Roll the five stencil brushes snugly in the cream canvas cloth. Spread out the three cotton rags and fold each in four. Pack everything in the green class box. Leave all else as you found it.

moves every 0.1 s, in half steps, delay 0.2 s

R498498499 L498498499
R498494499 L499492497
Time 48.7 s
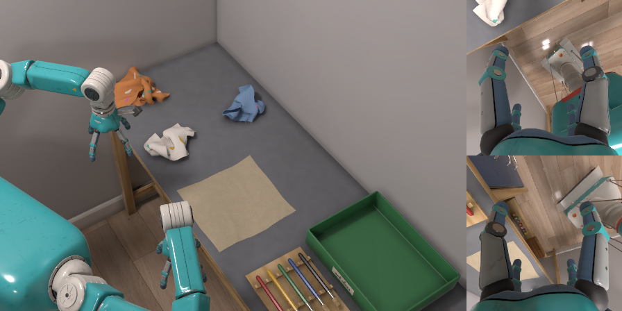C549 R475834443500600499417500556126t500427623i572500623m500572623r428500623e484796372 L421808526499600500583501444126t500573623i573500623m500427623r427500623e353767544

R499482497e504494501 L499480497e503494503
R499466497e504480499 L499466497e503484503
R498454499e502466501 L499454497e502474501
R498448499500500500500e501462503 L497446497e503470497
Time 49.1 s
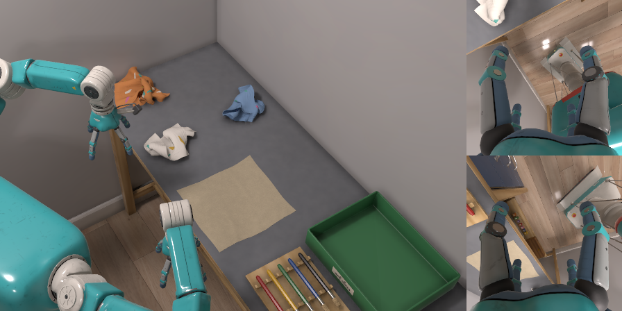C549 R475831443500600499417500556126t500427623i572500623m500572623r428500623e484795373 L421805526499600500583501444126t500573623i573500623m500427623r427500623e353767544

R500448500e502460501 L498448499e502468494
R498454499e500460500 L500454500e501466496
R498458499e499458497 L500458500e501466498
R498454499e498454499 L501454498e501464496
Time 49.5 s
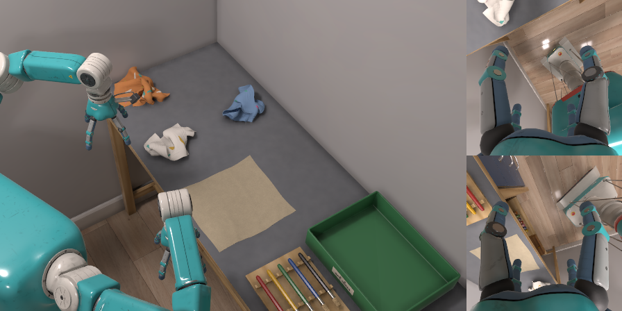C549 R475821443500600500417500556126t500427623i572500623m500572623r428500623e484787373 L421795526499600500583501444126t500573623i573500623m500427623r427500623e354760543

R498456499e498456499 L499456497e501464498
R500454500e498454499 L498456499e501464498
R500456500e498454499 L500456500e501464498
R498456499e498454499 L500456500e501464498
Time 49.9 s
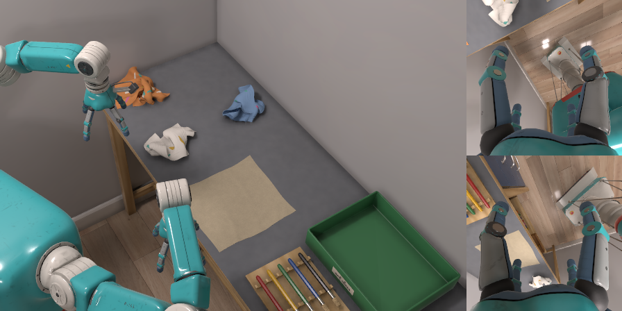C549 R475812443500600499417500556126t500427623i572500623m500572623r428500623e484777373 L421786525499600500583501443126t500573623i573500623m500427623r427500623e354753542

R498458499e498456499 L500458500e501464498
R500466500e499460497 L500468500e501470503
R500480500500498500500e502474501 L500482500e501484504
Re502494501 Le501498503
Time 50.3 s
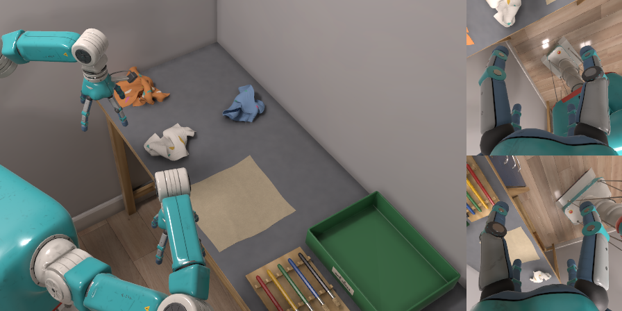C549 R475803443500600499418500557126t500427623i572500623m500572623r428500623e484767373 L421777526499600500583501444126t500573623i573500623m500427623r427500623e354745542

R500498500
hold
hold
hold
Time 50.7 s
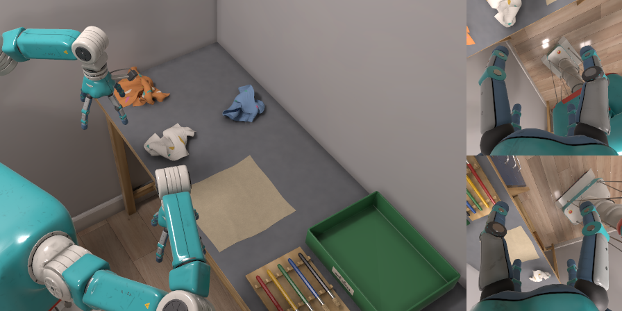C549 R475802443500600499417500556126t500427623i572500623m500572623r428500623e484764373 L421776526499600500583501444126t500573623i573500623m500427623r427500623e354743542

B500500498
B500500489
B500500475
R498498495 B500500461
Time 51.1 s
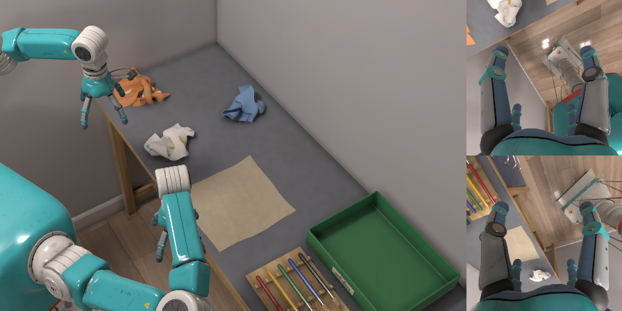C549 R475802443500600499417500556126t500427623i572500623m500572623r428500623e484764373 L421776526499600500582501443126t500573623i573500623m500427623r427500623e354743542

L499496496 B500498450
B500497441
L503498499 B500496431
R499496497500502500500 B501494427
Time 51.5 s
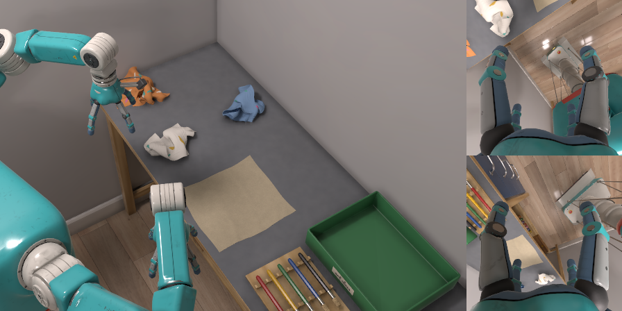C549 R473802429500600499424500565126t500427623i572500623m500572623r428500623e476765361 L429776518499600501575501434126t500573623i573500623m500427623r427500623e363743543

B501492426
B500489428
B500488432
B499485437
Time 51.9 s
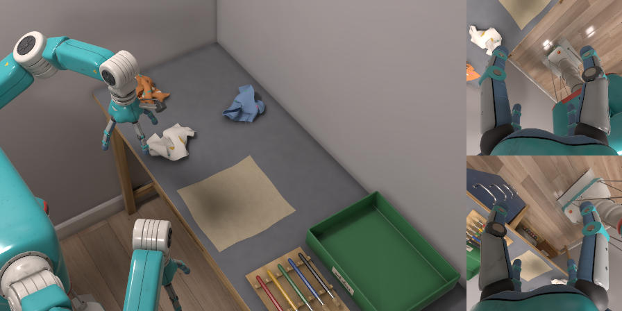C549 R466802406500600500441500581126t500427623i572500623m500572623r428500623e455765339 L443776502499600501559501419126t500573623i573500623m500427623r427500623e383743540

B499483447
R502498501 B499481454
B499480464
B499478477
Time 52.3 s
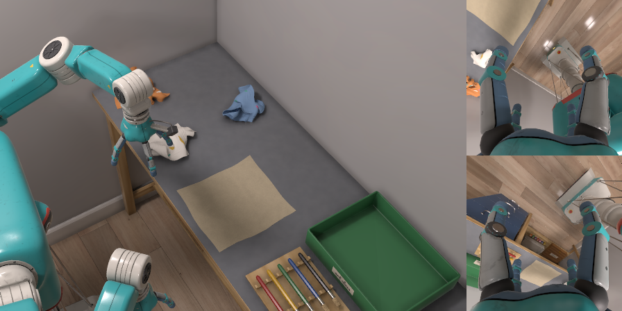C549 R457801389500600500457500590126t500427623i572500623m500572623r428500623e432765325 L451776487500600501543501410126t500573623i573500623m500427623r427500623e400743535

R499498502 B501477486
R498496499500498500500 L496496499 B507476494
B517476506
R504500501 L504500501 B529476524
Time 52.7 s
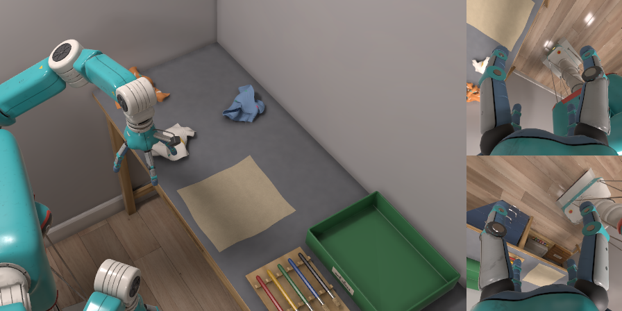C549 R452802383500600499463500593126t500427623i572500623m500572623r428500623e422765320 L454776482500600501537501407126t500573623i573500623m500427623r427500623e406743532

B539478535
B549479542
L498496499 B557481547
L498496499 B564483550
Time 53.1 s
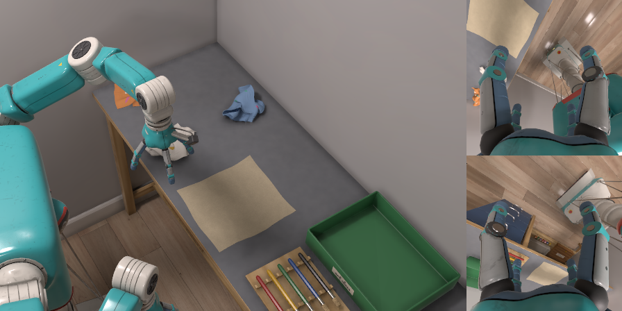C549 R464802387499600499463500593126t500427623i572500623m500572623r428500623e429764322 L466776485500600501536501407126t500573623i573500623m500427623r427500623e418743535

R503498503 B568485551
L501500503 B571487552
L498498499 B571489553
B568491551
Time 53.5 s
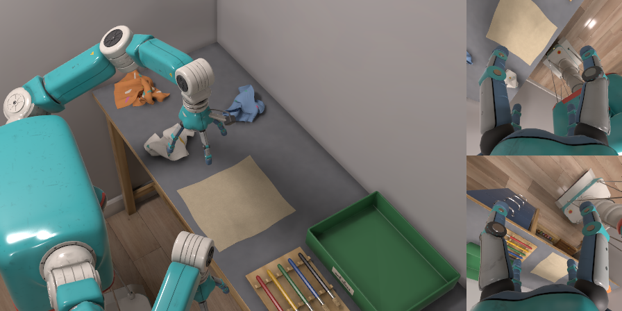C549 R492802402500600499458500591126t500427623i572500623m500572623r428500623e459764335 L488776501500600501542501409126t500573623i573500623m500427623r427500623e436743547

B564493549
B558495547
B549496544
B540498536
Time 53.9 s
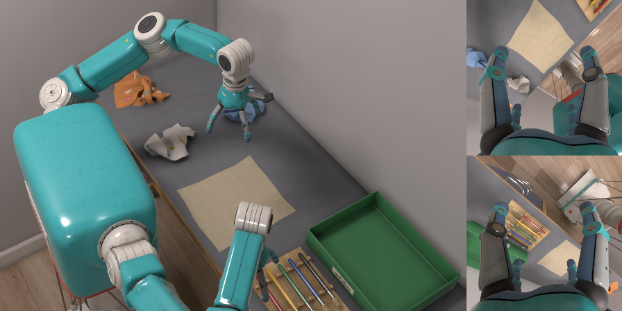C549 R521802421499600499451500587126t500427623i572500623m500572623r428500623e493764352 L510776519499600501548501412126t500573623i573500623m500427623r427500623e456743562

B529499529
B517499522
hold
R493496495
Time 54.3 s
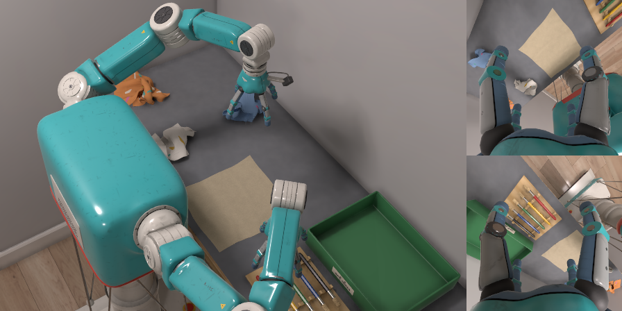C549 R538802435499600499446500584126t500427623i572500623m500572623r428500623e516764365 L520776532499600501554501416126t500573623i573500623m500427623r427500623e465743572

L497496497
hold
hold
hold
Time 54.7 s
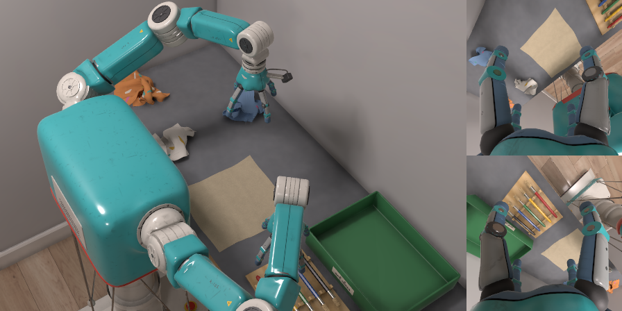C549 R538801436500600499444500583126t500427623i572500623m500572623r428500623e521764368 L520775533500600501555501416126t500573623i573500623m500427623r427500623e464743574

hold
hold
hold
R498500499500498500500t500502500i498500500m500498500r502500500 L495502502500496500500t500497500i497500500m500503500r503500500 B500500500
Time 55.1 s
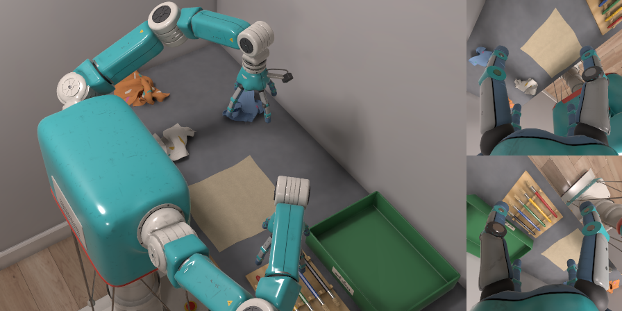C549 R539801436500600499444500583126t500427623i572500623m500572623r428500623e521764368 L520776533500600501555501417126t500573623i573500623m500427623r427500623e464743574

R498502499500496500500t500511500i489500500m500489500r511500500 L487508506500492500500t500489500i489500500m500511500r511500500e488492515
R498504499500494500500t500512500i488500500m500488500r512500500 L482514511500486500500t500488500i488500500m500512500r512500500e480486523
R499506497500494500500t500510499i489500499m500489499r511500499 L476516513500482500500t500490500i489500500m500511500r511500500
R499510497500492500500t500507499i490500499m500490499r510500499 L471524515500476500500t500493500i489500500m500511500r511500500
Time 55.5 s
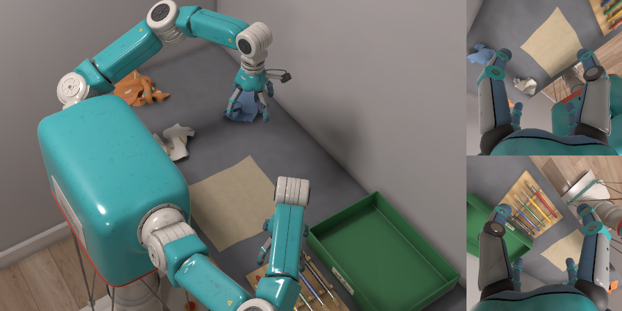C549 R539802436499600499443500582117t500434624i565500624m500565624r435500624e521764368 L518777534499600501558501419117t500565624i565500624m500435624r435500624e463742575

R499512497500490500500t500506500i489500500m500489500r511500500 L468530519500472500500t500495500i489500500m500511500r511500500
R498512499500488500500t500505500i488500500m500488500r512500500 L462534523500470500500t500495500i489500500m500511500r511500500
R499512497501486498500t500506500i488500500m500488500r512500500 L460534524500468500500t500494500i489500500m500511500r511500500
R499514497501484498500t500507500i488500500m500488500r512500500 L460536524500466500500t500493500i489500500m500511500r511500500
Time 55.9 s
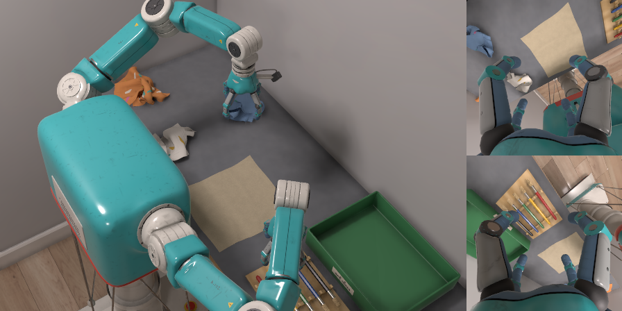C549 R539805436499600499437500578094t500444623i552500623m500552623r448500623e521766367 L512783538500600501573501431094t500556624i552500624m500448624r448500624e459742582

R499518496500484500500t500508500i488500500m500488500r512500500 L460536524500466500500t500492500i489500500m500511500r511500500
R499520496500484500500t500509500i488500500m500488500r512500500 L460536524498466499500t500491500i495500500m500505500r505500500
R499520497500482500500t500509500i488500500m500488500r512500500 L458536524498466499500t500491500i496500500m500504500r504500500
R499522497500480500500t500512500i488500500m500488500r512500500 L458536524500466500500t500491500
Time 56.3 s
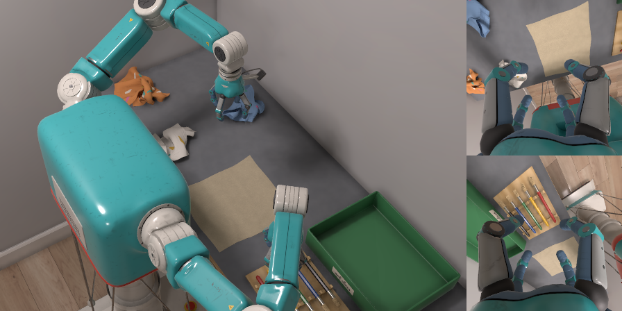C549 R539809435500600499429500570072t500453623i538500623m500538623r462500623e521768367 L504792544500600501587501451073t500547624i540500624m500460624r460500624e453743592

R499522497500480500500t500512500i495500500m500495500r505500500 L460536524500466500500t500495499i488500498m500512498r512500498
R499522496501482498500t500512500i495500500m500495500r505500500 L460538524499466502500t500497500i499500500m500501500r501500500
R499520496501482498500t500509500i499500500m500499500r501500500 L460536524499466502500i501500500m500499500r499500500
R499522496500480500500t500506498i487500496m500487496r513500496 L460536524500466500500t500499500
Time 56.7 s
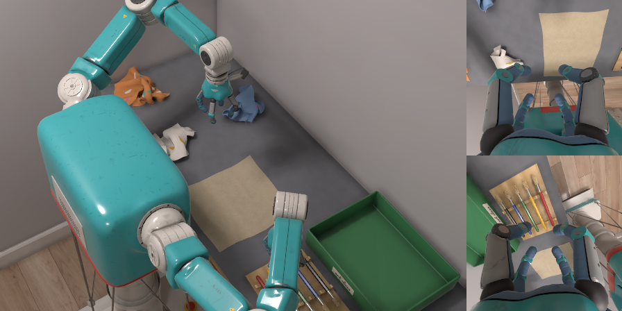C549 R539814435500600499419500559047t500467623i527500623m500527623r473500623e521771366 L495800549500600500597500475057t500538623i533500623m500467623r467500623e446745600

R499522497500480500500t500503500i498500500m500498500r502500500 L460536524500466500500
R499520497500482500500t500505499i494500498m500494498r506500498 L460538524500466500500
R499520497502482501500t500512496i486500494m500486494r514500494 L460538524500468500500
R499518496500482500500t500501500i499500500m500499500r501500500 L460536524500468500500
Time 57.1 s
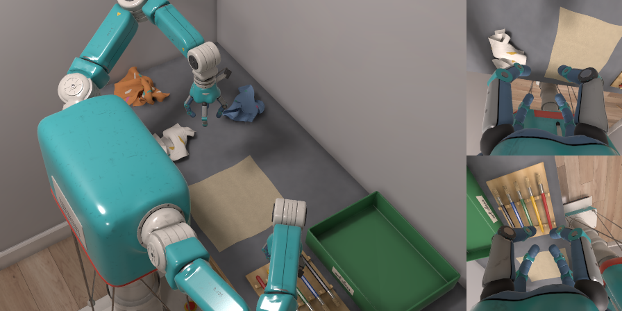C549 R539819434500600499412500547033t500475622i521500622m500521622r479500622e520775365 L486809554500600500600500501059t500537623i536500623m500464623r464500623e438747606

R499518496500484500500t500497502i507500503m500507503r493500503 L460536524500466500500
R499516497501486498500 L459538526500466500500
R498514499501488498500 L460536524500468500500
R499510497500488500500 L463532521500470500500
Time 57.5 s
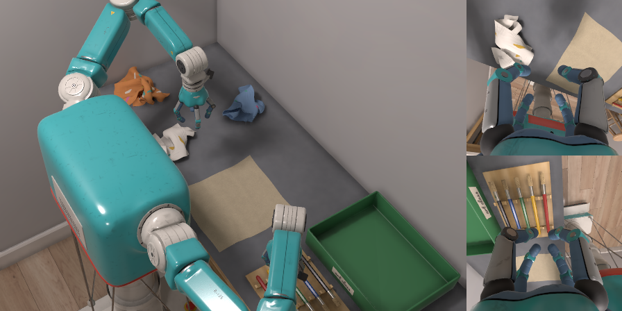C549 R539824433500600500406500535029t500477623i520500622m500520622r480500622e520777364 L478818560500600500597500526059t500537623i536500623m500464623r464500623e431749611

R499510497500490500500i501500500m500501500r499500500 L466530520500472500500
R499508497500492500500 L471526517500476500500
R498506499500494500500 L476520513500482500500
R500504500500494500500 L483512511500486500500
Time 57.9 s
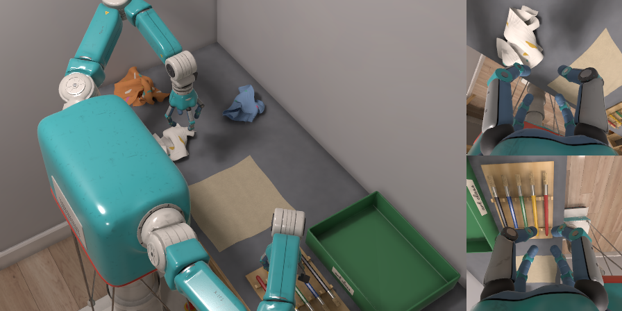C549 R539827433500600500404500528034t500476623i524500623m500524623r476500623e519779363 L470825565500600500589500546059t500537623i536500623m500464623r464500623e423753616

R501502498 L489508507500490500500
hold
L497500501
R498498499 L498498499
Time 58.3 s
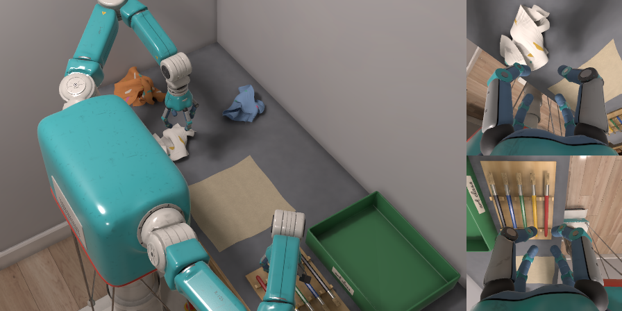C549 R539828433500600500403500524034t500476623i524500623m500524623r476500623e519780363 L467828567500600500584500555059t500537623i536500623m500464623r464500623e419754617

hold
hold
hold
L498496499
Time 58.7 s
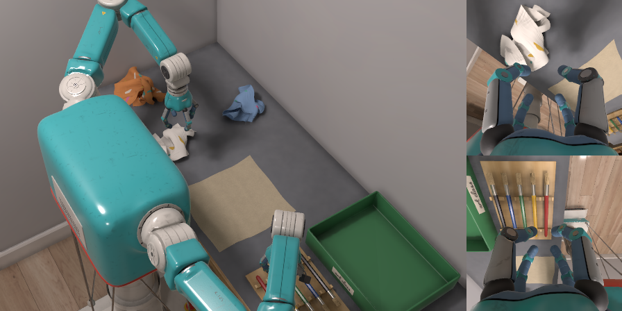C549 R539828433500600500403500524034t500476623i524500623m500524623r476500623e519780363 L467828567500600500584500555059t500537623i536500623m500464623r464500623e419754617

R498496499 L498494499
hold
hold
hold
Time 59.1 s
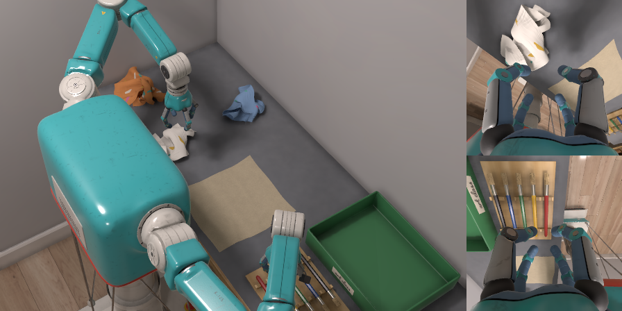C549 R539828433500600500403500524034t500476623i524500623m500524623r476500623e519780363 L467828567500600500584500555059t500537623i536500623m500464623r464500623e419754617

R501500498
R502508494
R502524488e494536494
R503540486e491566490 Le500500500
R502552488501500498500e489586494
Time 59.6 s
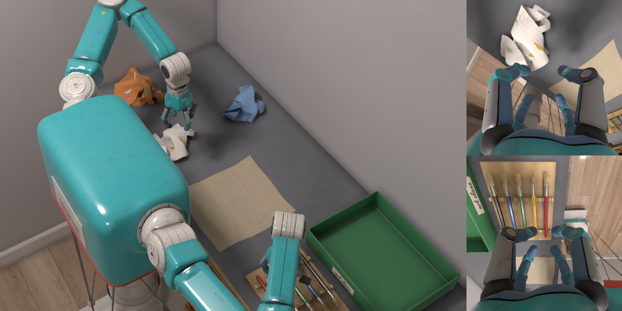C549 R539830432500600500403500524034t500476623i524500623m500524623r476500623e519781363 L467828567500600500584500555059t500537623i536500623m500464623r464500623e419754617

R499558491e485594499
R494556498e487592508
R492548504e488578511
R492534506e492556512
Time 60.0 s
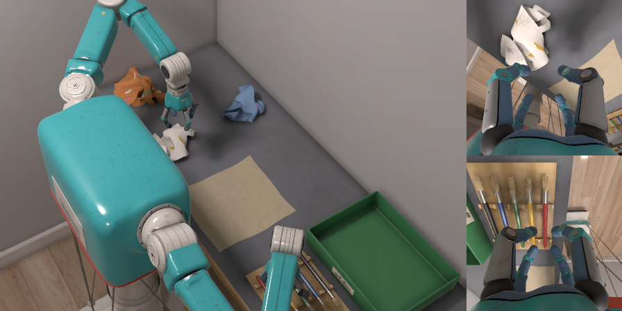C549 R539842430500600500403500524034t500476623i524500623m500524623r476500623e517798362 L467828567501600500584500555059t500537623i536500623m500464623r464500623e419754617

R494516504e494532506
R497504501
hold
hold
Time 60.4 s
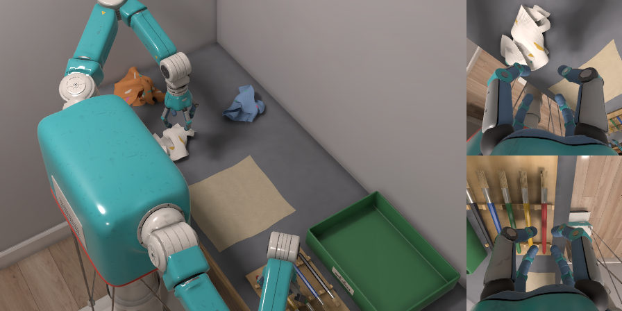C549 R538848431500600500403500524034t500476623i524500623m500524623r476500623e515810364 L467828567500600500584500555059t500537623i536500623m500464623r464500623e419754617

R500506500t500502500i498500500m500498500r502500500e499494496
R500514500502500501500t500504498i494500498m500494498r506500498e496488492
R501524498t500501500i499500500m500499500r501500500e494486492
R501534498t500501500i499500500m500499500r501500500e492496493
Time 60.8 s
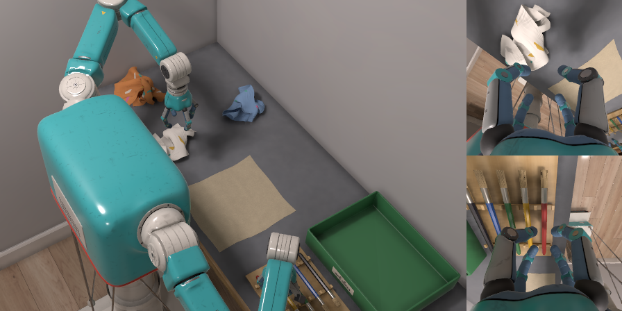C549 R538850431500600500403500524032t500477623i523500623m500523623r477500623e515810364 L467828567500600500584500555059t500537623i536500623m500464623r464500623e419754617

R500540500t500500501i501500501m500501501r499500501
R500542500
R501538498
R500532500
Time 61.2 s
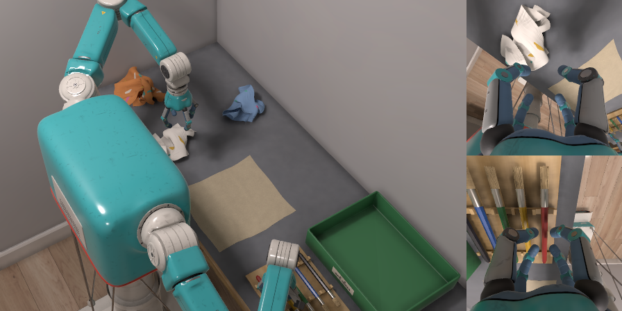C549 R538858431500600500403500524029t500479623i522500623m500521623r478500623e513810363 L467828567500600500584500555059t500537623i536500623m500464623r464500623e419754617

R500526500
R500518500
hold
R498500499
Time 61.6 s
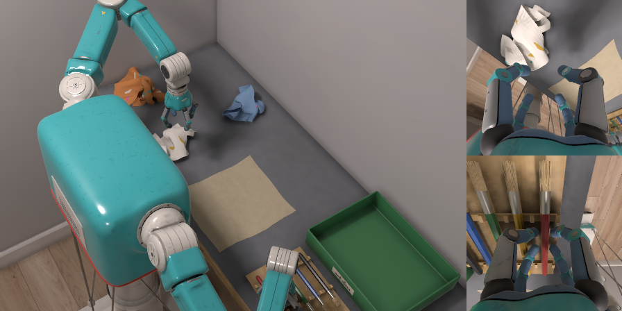C549 R538865430500600500403500524029t500479623i522500623m500522623r478500623e512813363 L467828567500600500584500555059t500537623i536500623m500464623r464500623e419754617

hold
hold
Rt500505500i495500500m500495500r505500500
hold
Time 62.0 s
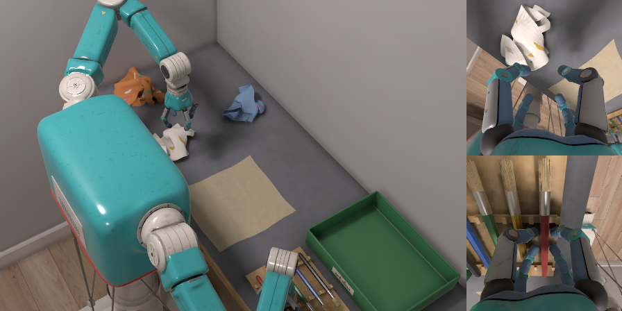C549 R538866430500600500403500524029t500479623i522500623m500522623r478500623e511814363 L467828567500600500584500555059t500537623i536500623m500464623r464500623e419754617

Rt500506500i494500500m500494500r506500500
Rt500506500i494500500m500494500r506500500
Rt500504500i494500500m500494500r506500500
Rt500503499i496500498m500496498r504500498
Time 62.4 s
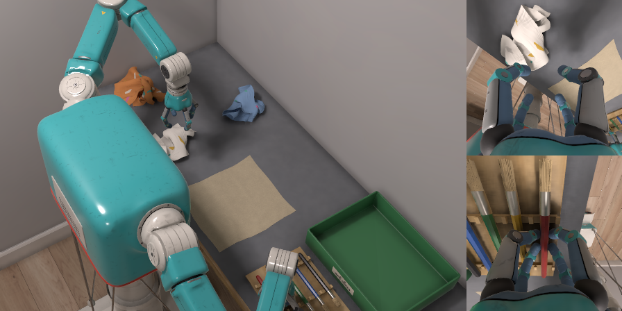C549 R538866430500600500403500524020t500484624i517500624m500517624r483500624e511814363 L467828567500600500584500555059t500537623i536500623m500464623r464500623e419754617

Rt500507497i490500495m500490495r510500495
Rt500510494i485500491m500485491r515500491
Rt500510494i486500492m500486492r514500492
Rt500507496i489500494m500489494
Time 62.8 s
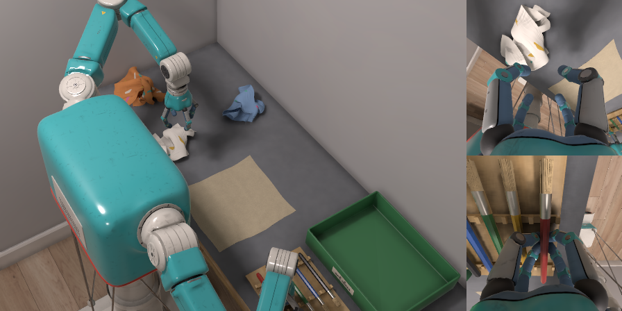C549 R538866430500600500403500524005t500490622i509500621m500509621r491500621e511814363 L467828567500600500584500555059t500537623i536500623m500464623r464500623e419754617

hold
Rt500500503i502500504m500501504r498500504
Ri501500503m500501503
R500496500t500502501i499500502m500499502r500500502
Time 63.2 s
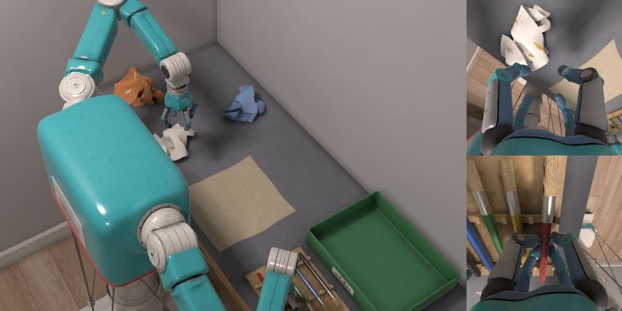C549 R538866430500600500403500524001t500493621i507500620m500507620r493500620e511814363 L467828567500600500584500555059t500537623i536500623m500464623r464500623e419754617

R501490503t500505500i496500500m500495500r504500500
R501484504t500506500i495500500m500494500r505500500
R502480505t500504499m500495499
R502478505t500506495i492500495m500491494r508500495
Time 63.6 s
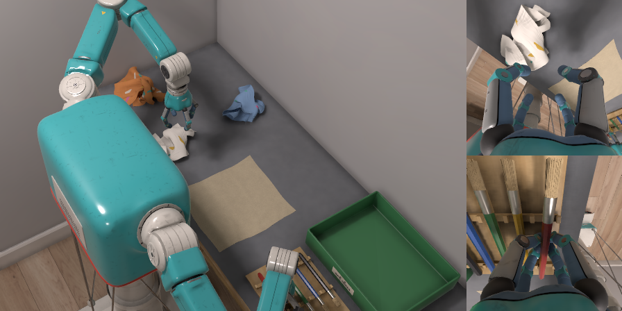C549 R538864431500600500403500524002t500492624i508500624m500508624r492500624e512813363 L467828567500600500584500555059t500537623i536500623m500464623r464500623e419754617

R502476505t500510492i486500490m500485490r514500490
R502478505t500513491i482500488m500482487r517500488
R502480505t500512493i483500489
R503484503m500483489
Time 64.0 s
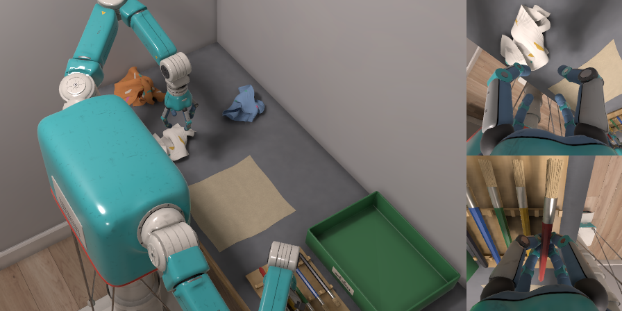C549 R539860432500600500403500524000t500494623i506500623m500506623r494500623e514812364 L467828567500600500584500555059t500537623i536500623m500464623r464500623e419754617

R501490503
hold
hold
hold
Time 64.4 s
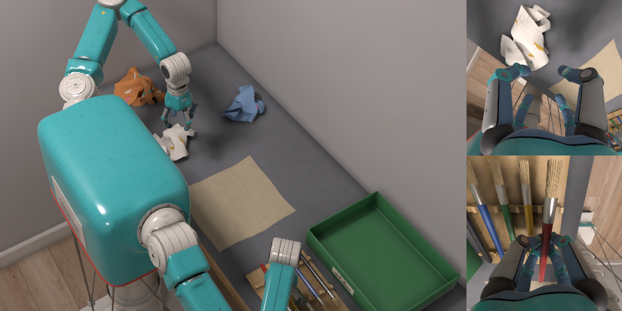C549 R540858433500600500403500524000t500494623i506500623m500506623r494500623e515811365 L467828567500600500584500555059t500537623i536500623m500464623r464500623e419754617

R497496508
R498496518i483500489
R498496529
R498496537500498500500e535504527
